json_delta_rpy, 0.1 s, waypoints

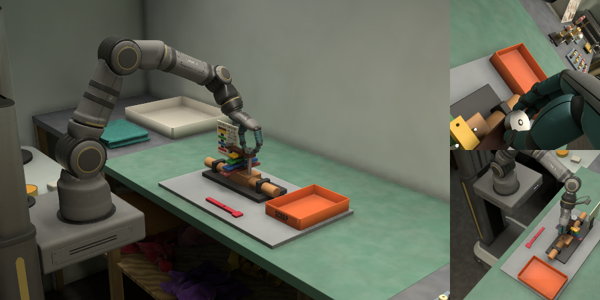R 512 -120 140, 0 0 -100, 20 -98 0, 20, tips 13 22 104, 20 55 106, 4 56 105. Base. Camera -522 -1301 711, 59 73 -34, 78 -63 -1

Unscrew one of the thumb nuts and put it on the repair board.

{"arm": {"position": {"x": -0.4, "y": 0.3, "z": 0.5}, "rotation": {"roll": 0.3, "pitch": 0.3, "yaw": 21.0}, "grip": 0.07, "thumb": {"thumb_x": 1.0, "thumb_y": 15.3, "thumb_z": -4.5}, "index": {"index_x": -1.3, "index_y": -9.4, "index_z": -2.8}, "middle": {"middle_x": 0.1, "middle_y": -7.0, "middle_z": -2.6}}, "base": {"forward": 0.7, "left": 0.4, "turn_left": 0.0}}
